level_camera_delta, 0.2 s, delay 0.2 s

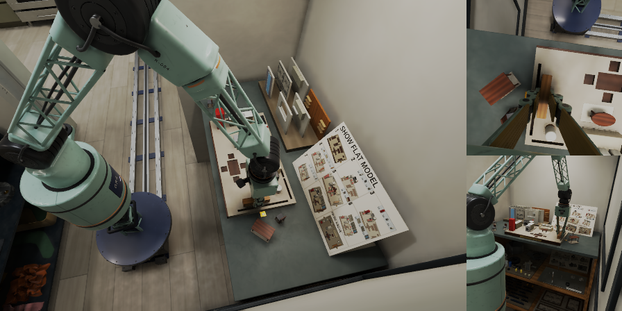R 85 892 354, 0 100 0, -19 0 98, 23. Base. Camera 949, -1 84 54, 100 1 0

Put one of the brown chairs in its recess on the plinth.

R500500500500500500510 B500500500
